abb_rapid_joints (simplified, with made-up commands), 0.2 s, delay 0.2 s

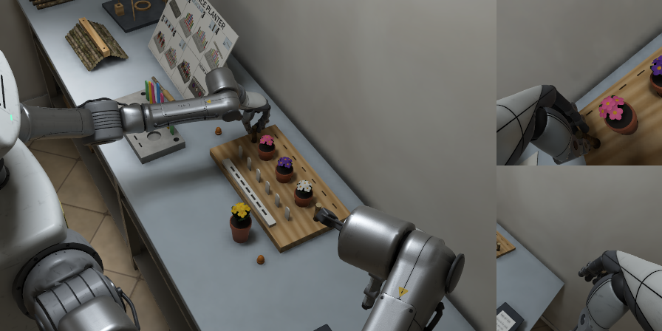R joints -1 101 23 105 -86 73 -160, 496 -459 515, 0 0 -100, 100 0 0, 104, tips 9 -10 133, 25 112 135, 7 113 135, -11 113 131. L joints 44 24 -30 56 27 -53 16, 820 288 84, 1 7 -100, -99 14 0, 9, tips 16 -37 134, 26 -61 135, 7 -63 135, -11 -44 71. Torso joints 891. Base. Camera -15 -723 1327, 43 53 -73, 79 -61 2
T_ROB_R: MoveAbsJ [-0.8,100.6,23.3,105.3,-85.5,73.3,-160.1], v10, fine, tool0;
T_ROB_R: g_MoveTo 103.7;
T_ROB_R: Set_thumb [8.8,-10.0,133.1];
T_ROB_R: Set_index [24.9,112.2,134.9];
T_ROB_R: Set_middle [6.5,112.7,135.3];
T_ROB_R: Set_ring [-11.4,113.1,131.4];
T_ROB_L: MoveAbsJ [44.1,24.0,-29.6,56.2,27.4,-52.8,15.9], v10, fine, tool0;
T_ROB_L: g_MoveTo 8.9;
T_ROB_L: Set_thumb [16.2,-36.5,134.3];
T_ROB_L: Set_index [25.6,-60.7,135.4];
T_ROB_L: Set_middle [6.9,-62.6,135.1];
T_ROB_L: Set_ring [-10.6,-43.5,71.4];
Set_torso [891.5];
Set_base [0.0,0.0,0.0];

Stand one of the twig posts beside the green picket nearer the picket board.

T_ROB_R: MoveAbsJ [-0.8,100.6,23.3,105.3,-85.5,73.4,-160.1], v10, fine, tool0;
T_ROB_L: MoveAbsJ [44.1,24.4,-29.4,57.4,27.5,-53.9,16.1], v40, fine, tool0;
T_ROB_L: g_MoveTo 0.0;
T_ROB_L: Set_thumb [17.6,-55.6,127.7];
T_ROB_L: Set_index [23.6,-50.5,132.1];
T_ROB_L: Set_middle [5.7,-52.3,131.0];
T_ROB_L: Set_ring [-10.6,-43.6,66.1];
